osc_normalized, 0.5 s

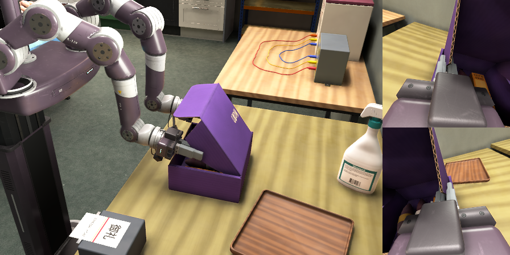R 593 -76 1017, 98 -1 -18, -2 -100 -4, 7. L 582 153 1019, 98 11 -18, 12 -99 5, 7. Base. Camera 833 -945 1659, -25 82 -52, 95 30 2

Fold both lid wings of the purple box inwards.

[-0.032, -0.014, -0.121, -0.004, -0.060, 0.033, 0.86, -0.035, 0.009, -0.116, 0.024, -0.053, -0.033, 0.86, 0.000, 0.000, 0.000]
